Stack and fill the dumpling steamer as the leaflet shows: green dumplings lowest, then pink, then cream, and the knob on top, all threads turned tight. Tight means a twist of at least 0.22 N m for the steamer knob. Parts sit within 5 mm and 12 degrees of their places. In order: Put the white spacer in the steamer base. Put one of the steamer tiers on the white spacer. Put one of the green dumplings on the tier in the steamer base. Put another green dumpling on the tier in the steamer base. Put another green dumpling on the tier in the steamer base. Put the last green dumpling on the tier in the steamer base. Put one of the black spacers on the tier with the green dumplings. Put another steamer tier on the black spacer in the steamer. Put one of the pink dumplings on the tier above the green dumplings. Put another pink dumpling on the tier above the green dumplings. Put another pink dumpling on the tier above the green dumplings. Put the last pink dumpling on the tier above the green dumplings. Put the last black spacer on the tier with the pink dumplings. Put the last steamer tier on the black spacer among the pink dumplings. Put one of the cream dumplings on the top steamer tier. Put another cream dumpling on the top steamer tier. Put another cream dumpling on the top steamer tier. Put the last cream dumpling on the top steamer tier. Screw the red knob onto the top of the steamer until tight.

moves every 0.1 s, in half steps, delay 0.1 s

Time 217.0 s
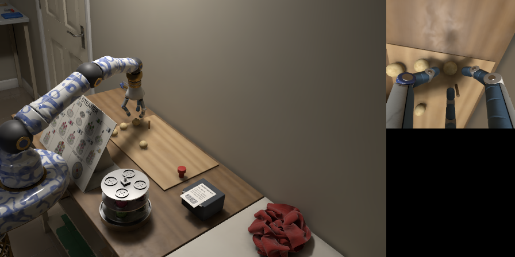C532 R448725642503600504593496535050t500467647i529516646m471517647e415644567

R500500498
R502514500
R502528500
R502540502
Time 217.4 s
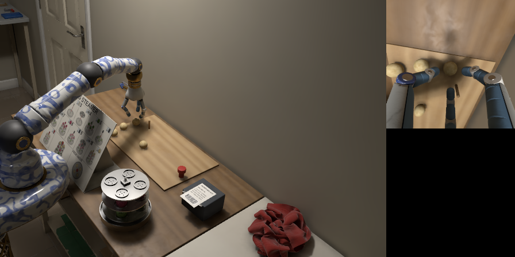C532 R448727642503600504593496535050t500467647i529516646m471517647e415645567

R500544500
R500538500
R500528500
R500516500
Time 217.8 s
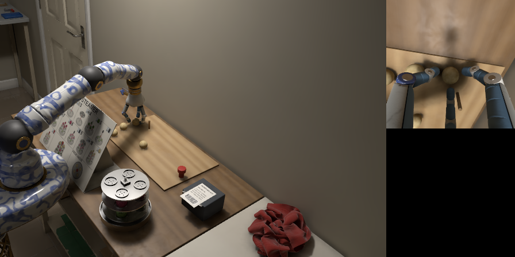C532 R448734642503600504593496535050t500467647i529516646m471517647e415649568

hold
hold
hold
Rt500505500i496498500m505497500
hold
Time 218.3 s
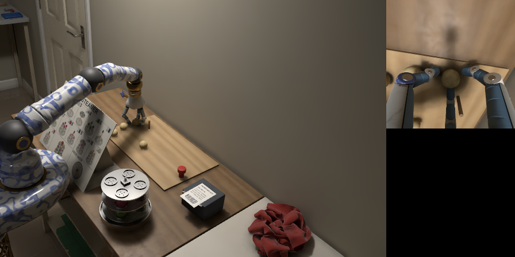C532 R448737642503600504593496535050t500467647i529516646m471517647e416650568

Rt500505500i496498500
Rt500505500i496498500m505497500
Rt500505500i496498500m505497500
Rt500505500i496498500m505497500
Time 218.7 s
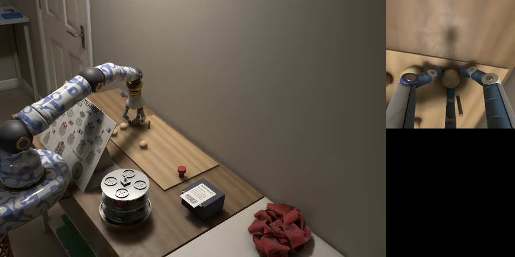C532 R449736642503600504593496535038t500474647i524514646m477513647e416649568

Rt500503500i496497500m501500500
Rt500503499i497498499m504498498
Rt500506497i493496497m508495496
Rt500504498i495497497m506496497
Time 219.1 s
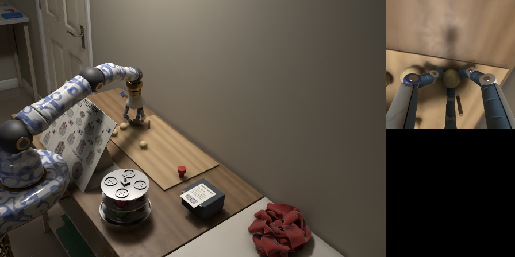C532 R448736642503600504593496535034t500476647i522513647m479512647e416649568

R500498500
R500496500i496498498m505497498
R502488494
R507476483
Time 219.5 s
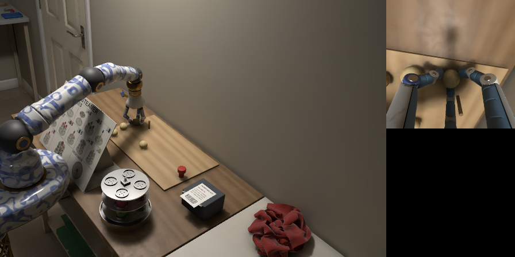C532 R449736642503600504593496535033t500476646i522513646m479512646e416649568

R517466463
R529458438
R539456419
R541458409i495497498m506497498
